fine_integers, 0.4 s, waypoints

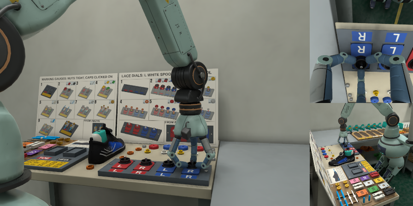R 384 -229 19, 0 -1 -100, 47 88 -1, 26, tips 0 -22 131, 18 9 132, -19 10 131. Base. Camera -264 -337 265, 95 31 -10, 30 -95 -4
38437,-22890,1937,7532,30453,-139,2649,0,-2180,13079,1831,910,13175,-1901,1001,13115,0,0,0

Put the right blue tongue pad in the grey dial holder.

38437,-22890,2337,7668,30430,-28,1233,0,-2015,13142,1505,780,12962,-1610,659,12916,-52,-20,-4
